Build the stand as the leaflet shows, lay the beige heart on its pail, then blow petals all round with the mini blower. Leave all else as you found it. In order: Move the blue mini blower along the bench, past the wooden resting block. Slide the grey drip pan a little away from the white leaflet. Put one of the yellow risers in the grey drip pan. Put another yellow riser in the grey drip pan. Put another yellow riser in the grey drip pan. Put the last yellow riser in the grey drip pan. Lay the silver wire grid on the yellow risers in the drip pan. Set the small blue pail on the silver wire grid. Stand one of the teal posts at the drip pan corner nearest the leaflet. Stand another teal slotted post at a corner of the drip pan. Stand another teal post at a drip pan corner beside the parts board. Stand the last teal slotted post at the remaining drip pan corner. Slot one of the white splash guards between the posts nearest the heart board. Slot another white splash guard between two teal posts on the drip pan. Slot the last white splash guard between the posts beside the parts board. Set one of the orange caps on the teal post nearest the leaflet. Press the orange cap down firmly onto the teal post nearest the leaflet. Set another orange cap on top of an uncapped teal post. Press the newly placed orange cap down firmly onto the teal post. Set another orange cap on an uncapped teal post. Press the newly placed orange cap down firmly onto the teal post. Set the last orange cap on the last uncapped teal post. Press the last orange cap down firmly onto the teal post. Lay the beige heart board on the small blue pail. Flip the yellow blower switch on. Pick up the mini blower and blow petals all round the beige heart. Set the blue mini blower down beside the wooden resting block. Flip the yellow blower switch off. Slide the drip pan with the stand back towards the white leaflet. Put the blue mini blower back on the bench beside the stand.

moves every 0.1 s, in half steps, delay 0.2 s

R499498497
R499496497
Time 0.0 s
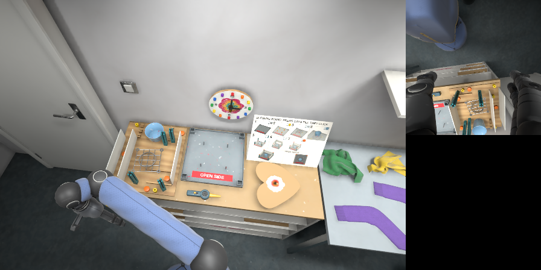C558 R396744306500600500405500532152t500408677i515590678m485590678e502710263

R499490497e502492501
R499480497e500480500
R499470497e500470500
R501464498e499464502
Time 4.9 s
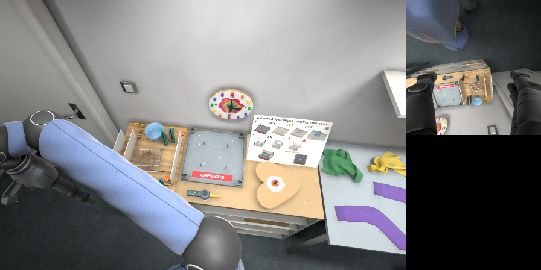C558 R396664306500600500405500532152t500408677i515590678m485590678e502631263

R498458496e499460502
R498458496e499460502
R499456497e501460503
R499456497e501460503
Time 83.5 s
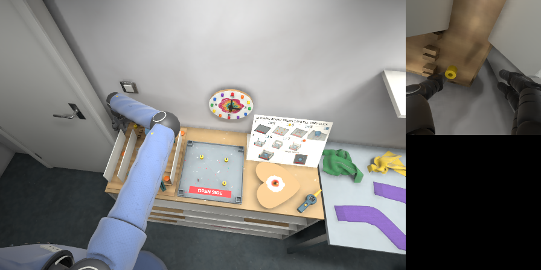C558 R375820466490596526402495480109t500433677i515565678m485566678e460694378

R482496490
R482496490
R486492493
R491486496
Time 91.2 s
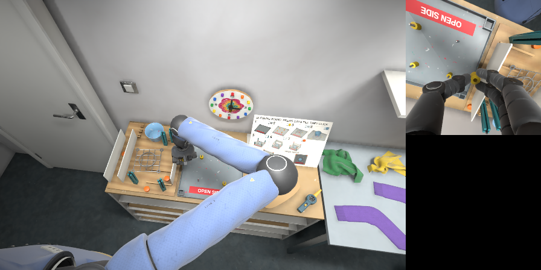C558 R476788387498600509401500486008t500485676i515515678m485515678e552665313

R541562462
R523576477
R510570490
R501552496
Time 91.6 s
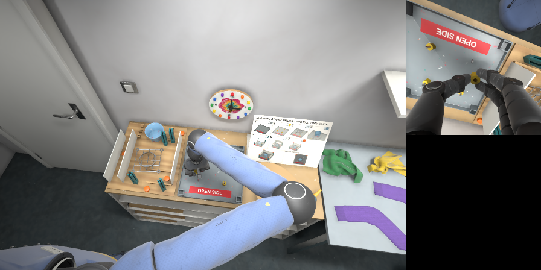C558 R490798375498600509401500486008t500485676i515515678m485515678e560671296

R498526496
hold
hold
hold
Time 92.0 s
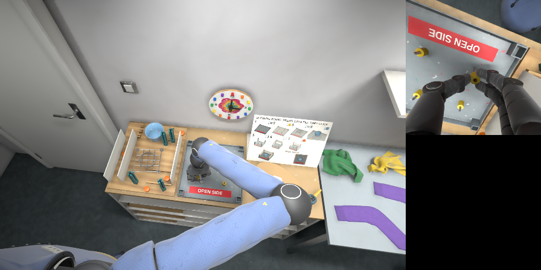C558 R492810373499600508401500486008t500485676i515515678m485515678e560676297

R498498499
hold
hold
hold
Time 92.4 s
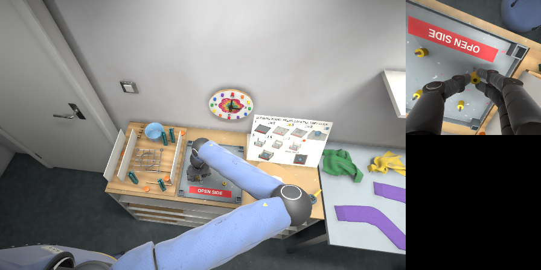C558 R492810373499600509401500486008t500485676i515515678m485515678e560676297

hold
hold
R496496499
hold
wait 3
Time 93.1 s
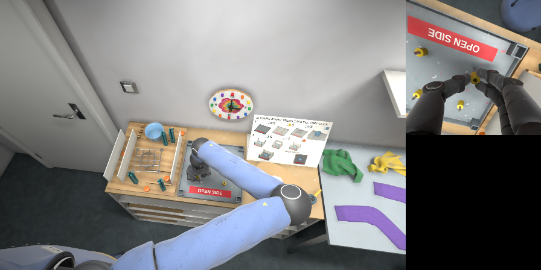C558 R492810373499600509401500486008t500485676i515515678m485515678e560676297

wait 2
R501506496
R502518494
R499524494e495508507
R497526498
R498524499
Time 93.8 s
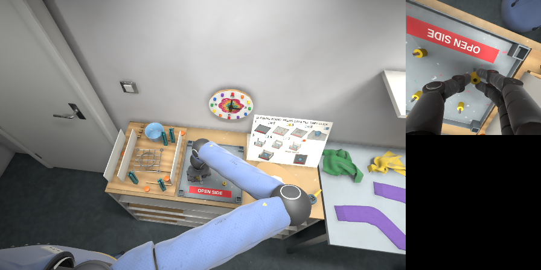C558 R492812373499600509401500486008t500485676i515515678m485515678e560677297

R499526497
R497524498
R497520498
R498510496
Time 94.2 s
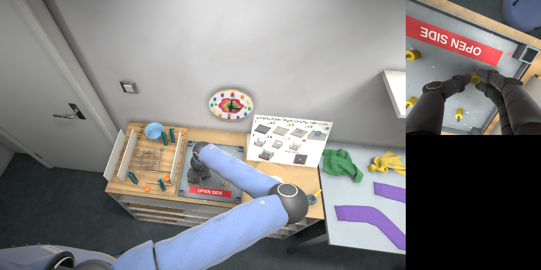C558 R492818373499600508401500486008t500485676i515515678m485515678e559679299

hold
hold
Rt500507498i500493498m500494498
Rt500503499i500498499m500498499
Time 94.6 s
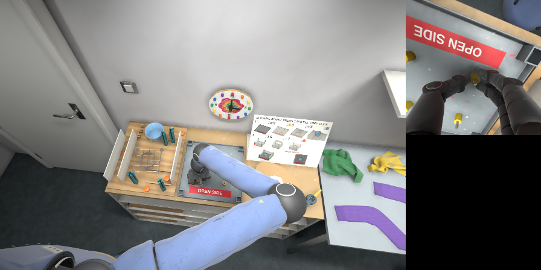C558 R492821373499600509401500486008t500485676i515515678m485515678e559681299

Rt500499500i500501500m500501500
Rt500498500i500502500m500502500
Rt500497500i500503500m500503500
Rt500496500i500505500m500504500
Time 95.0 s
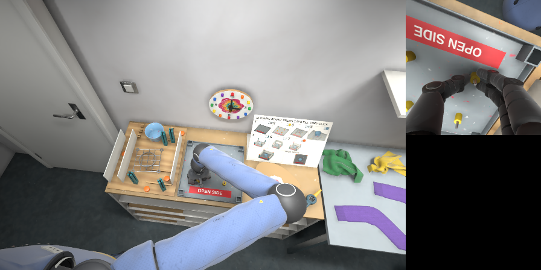C558 R492821373499600509401500486010t500483677i515516678m485516678e559681299

Rt500494500i500506500m500507500
hold
Rm500503500
R497498501
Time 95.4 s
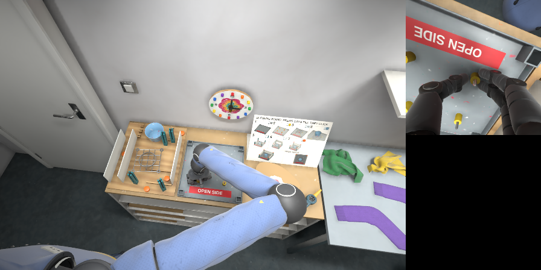C558 R492821373499600509401500486022t500477677i515521678m485522678e559681299

Rt500499500i500501500
hold
hold
R498472499
R498442499
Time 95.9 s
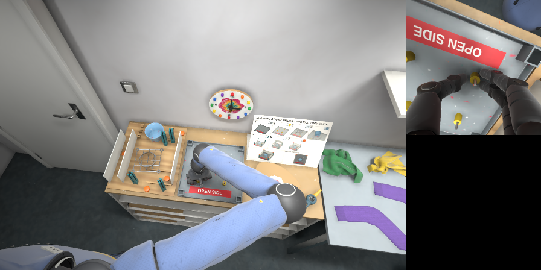C558 R492822373499600509401500486026t500475677i515523678m485524678e559681299

R497412498e511460481
R493394500t500496500i500504500m500504500
R481394506497500501500t500487500i500513500m500512500
R463410515496500499500t500480500i500520500m500520500
